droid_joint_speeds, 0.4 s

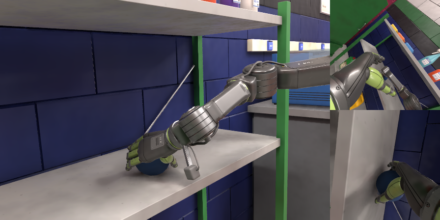R joints 85 22 -104 53 -143 86 -138, 652 -355 879, -24 -72 -65, 95 -31 0, 96, tips 14 -5 125, 21 120 115, 0 112 124, -16 112 119, -29 114 95. L joints 22 16 -4 144 49 -67 94, 404 58 1138, 16 -99 6, -99 -16 3, 96, tips 15 12 123, 21 -106 124, 4 -106 125, -13 -107 122, -28 -104 102. Torso joints 365. Camera 853 382 1151, -30 -94 -15, -95 31 -5

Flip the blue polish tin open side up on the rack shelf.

[0.06, 0.35, 0.24, 0.37, 0.20, -0.20, 0.17, 0.00, 0.003, -0.031, -0.017, 0.000, -0.016, 0.013, 0.006, 0.010, -0.009, 0.004, 0.010, -0.008, 0.004, -0.008, 0.009, 0.00, 0.00, 0.00, 0.00, 0.00, 0.00, 0.00, 0.00, 0.000, 0.000, 0.000, 0.000, 0.000, 0.000, 0.000, 0.000, 0.000, 0.000, 0.000, 0.000, 0.000, 0.000, 0.000, 0.000]
